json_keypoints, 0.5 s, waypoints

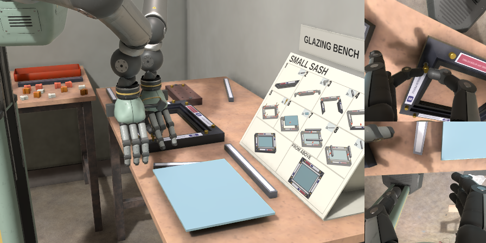R 318 -255 79, 0 0 -100, 24 -97 0, 99, tips 0 -59 145, 23 58 147, 0 58 147, -23 58 147. L 379 -93 51, 0 1 -100, -51 86 1, 6, tips 0 13 129, 23 -87 142, 0 -10 131, -23 -79 145. Base. Camera 365 -1301 548, 8 93 -35, 100 -9 -1
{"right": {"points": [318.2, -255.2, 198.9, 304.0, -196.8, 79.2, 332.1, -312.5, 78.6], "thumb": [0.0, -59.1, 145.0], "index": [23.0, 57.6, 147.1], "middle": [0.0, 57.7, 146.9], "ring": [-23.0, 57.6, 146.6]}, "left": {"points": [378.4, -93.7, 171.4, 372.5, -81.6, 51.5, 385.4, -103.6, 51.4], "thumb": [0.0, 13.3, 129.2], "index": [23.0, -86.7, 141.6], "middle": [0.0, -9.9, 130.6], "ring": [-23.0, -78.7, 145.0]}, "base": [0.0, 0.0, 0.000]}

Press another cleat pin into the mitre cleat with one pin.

{"right": {"points": [318.1, -255.1, 199.0, 303.8, -196.3, 79.3, 332.2, -312.7, 78.8], "thumb": [0.0, -59.5, 145.0], "index": [23.0, 58.0, 147.0], "middle": [0.0, 58.3, 146.8], "ring": [-23.0, 57.7, 146.5]}, "left": {"points": [378.4, -93.5, 172.7, 371.5, -79.6, 52.7, 386.6, -105.2, 52.6], "thumb": [0.0, 16.0, 129.4], "index": [23.0, -89.5, 140.1], "middle": [0.0, -12.6, 130.7], "ring": [-23.0, -81.9, 143.5]}, "base": [-0.1, -0.1, 0.000]}
